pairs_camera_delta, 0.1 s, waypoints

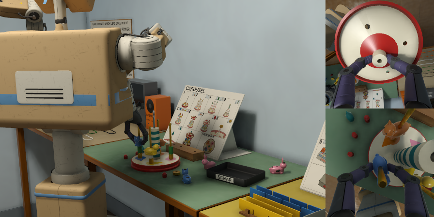R -98 134 1891, 23 86 45, 82 8 -57, 23, tips 0 -19 146, 0 21 146. L -522 -115 1950, 3 98 18, -42 -15 89, 22, tips 0 19 146, 0 -19 146. Base. Camera 1356, -3 -98 -18

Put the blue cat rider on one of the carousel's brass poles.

R: position x=+0 y=+0 z=+0 rotation rx=-0.1 ry=+0.5 rz=+0.3 grip=+14 thumb thumb_x=+0 thumb_y=-8 thumb_z=+0 index index_x=+0 index_y=+6 index_z=+0 | L: position x=+0 y=+0 z=+0 rotation rx=+0.0 ry=-0.4 rz=-0.1 grip=-15 thumb thumb_x=+0 thumb_y=-22 thumb_z=-10 index index_x=+0 index_y=+30 index_z=-15 | base forward=+0 left=+0 turn_left=+0.0
